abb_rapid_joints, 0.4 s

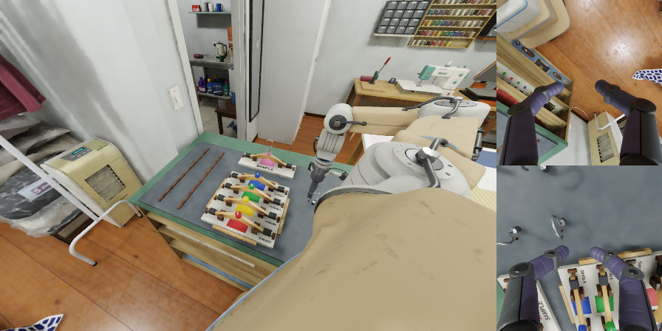R joints 94 106 -107 119 -80 -7 5, 152 -540 128, -4 0 -100, -13 99 1, 26, tips 0 -22 146, 0 21 147. L joints 110 33 -110 108 -77 14 50, 374 248 229, -1 0 -100, 39 92 0, 41, tips 0 29 146, 0 -29 146. Torso joints 636. Base. Head -48 43. Camera 69 -64 651, 49 -55 -68, -75 -67 0
T_ROB_R: MoveAbsJ [93.7,105.8,-107.4,119.0,-80.0,-7.0,5.4], vmax, fine, tool0;
T_ROB_R: g_MoveTo 26.2;
T_ROB_R: Set_thumb [0.0,-21.7,145.8];
T_ROB_R: Set_index [0.0,21.1,146.8];
T_ROB_L: MoveAbsJ [110.5,33.5,-109.8,108.3,-77.0,13.6,50.2], vmax, fine, tool0;
T_ROB_L: g_MoveTo 41.3;
T_ROB_L: Set_thumb [0.0,29.0,145.8];
T_ROB_L: Set_index [0.0,-28.8,146.2];
Set_torso [636.4];
Set_base [0.0,0.0,0.0];
Set_head [-48.2,42.9];

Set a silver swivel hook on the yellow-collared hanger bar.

T_ROB_R: MoveAbsJ [84.3,109.6,-102.7,111.1,-72.6,-4.6,-5.1], vmax, fine, tool0;
T_ROB_R: g_MoveTo 26.7;
T_ROB_R: Set_thumb [0.0,-21.9,145.9];
T_ROB_R: Set_index [0.0,21.6,146.5];
T_ROB_L: MoveAbsJ [110.8,33.3,-110.4,108.2,-76.5,13.7,50.1], vmax, fine, tool0;
T_ROB_L: Set_index [0.0,-29.4,146.2];
Set_base [0.0,-0.1,0.0];
